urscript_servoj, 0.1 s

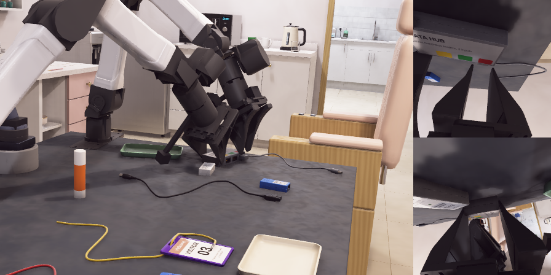R joints 55 42 80 13 84 -5, 377 180 817, 32 63 -71, -89 46 1, 47. L joints 6 9 119 21 79 -18, 438 240 832, 48 -25 -84, 45 89 0, 27. Camera 576 -951 1116, -18 96 -22, 98 20 6
servoj([0.9661, 0.7301, 1.4027, 0.2311, 1.4747, -0.0895]) # right
rq_move(94) # right
servoj([0.1027, 0.1593, 2.0730, 0.3655, 1.3715, -0.3125]) # left
rq_move(163) # left

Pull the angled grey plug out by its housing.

rq_move(128) # right
servoj([0.1078, 0.1656, 2.0756, 0.3604, 1.3840, -0.3025]) # left
rq_move(162) # left
